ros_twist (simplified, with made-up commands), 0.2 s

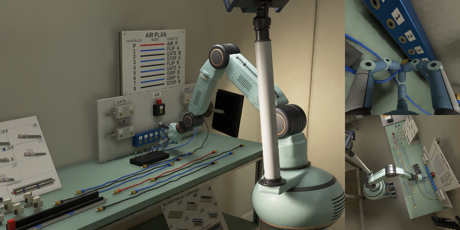R 660 -84 51, 82 -9 -56, 16 -91 37, 8, tips 0 -14 132, 7 5 130, -12 6 132. Base. Camera -790 1548 659, 63 -74 -21, -76 -65 1

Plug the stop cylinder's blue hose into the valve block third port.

twist: {linear: {x: 0.004, y: 0.002, z: 0.001}, angular: {x: 0.00, y: 0.00, z: 0.00}}
gripper: {position: 0.000}
thumb: {thumb_x: 0.000, thumb_y: 0.005, thumb_z: -0.001}
index: {index_x: 0.000, index_y: 0.000, index_z: 0.000}
middle: {middle_x: 0.005, middle_y: 0.000, middle_z: 0.000}
cmd_vel: {linear: {x: 0.000, y: 0.000}, angular: {z: 0.00}}
